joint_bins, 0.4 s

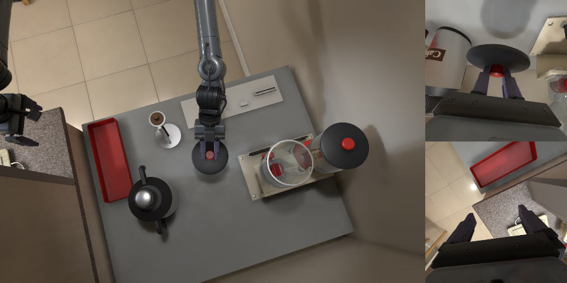R joints 14 -6 -29 92 10 -107 89, 462 -29 329, 0 1 -100, 93 36 1, 94. L joints -27 3 24 93 -11 -22 13, 353 456 165, 68 23 -70, -32 95 0, 30. Torso joints 697. Base. Camera 502 517 1111, -20 -7 -98, -33 95 0

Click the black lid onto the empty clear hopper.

128 128 128 128 128 128 128 255 107 124 142 191 115 86 152 1 128 128 128 128
